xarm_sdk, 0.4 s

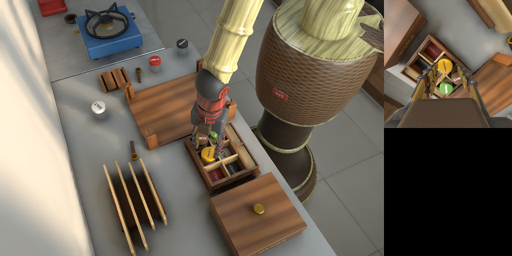R 532 -40 97, 0 0 -100, 39 -92 1, 55. Base. Camera 935 281 917, -42 -40 -82, -69 72 0
arm.set_servo_cartesian([531.7, -40.4, 96.9, 179.7, -0.1, 22.9])
arm.set_gripper_position(355)
base.move(0.0, 0.0, 0.0)

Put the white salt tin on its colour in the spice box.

arm.set_servo_cartesian([557.8, -126.5, 118.9, 179.8, -0.1, 22.8])
arm.set_gripper_position(439)
base.move(0.0, 0.1, 0.0)
